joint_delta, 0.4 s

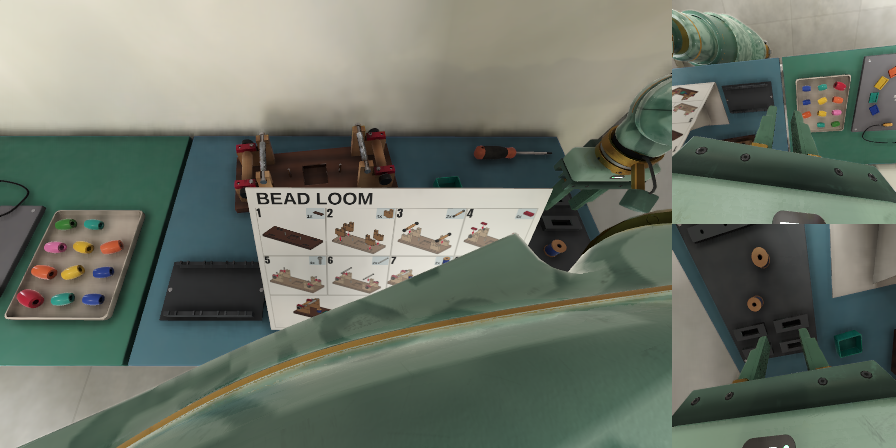R joints 70 113 -99 125 100 -72 -124, 194 -510 138, -2 0 -100, 39 92 -1, 42. L joints 107 71 -92 125 144 -121 -125, 343 312 314, -7 0 -100, 66 75 -5, 22. Torso joints 427. Base. Head -23 63. Camera 97 -25 597, 42 -18 -89, -39 -92 0

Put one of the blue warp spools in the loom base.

R505575279553255693489500 L501499500500501499501500 B500500500
